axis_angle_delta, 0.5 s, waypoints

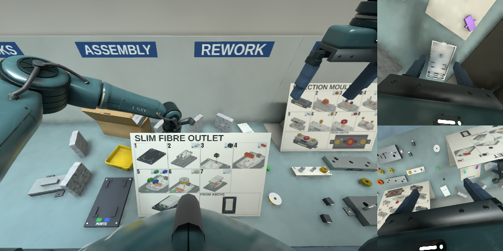R 385 -300 368, 0 0 -100, 0 100 0, 110. L 479 59 31, 0 0 -100, -95 -30 0, 68. Base. Head 0 43. Camera 112 0 524, 73 0 -68, 0 -100 0

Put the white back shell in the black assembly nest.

right position: 0.0 0.0 0.0
left position: 0.0 0.0 -1.6; rotation: -0.63 -0.78 0.04 0.1
base: 0.0 0.0 0.0
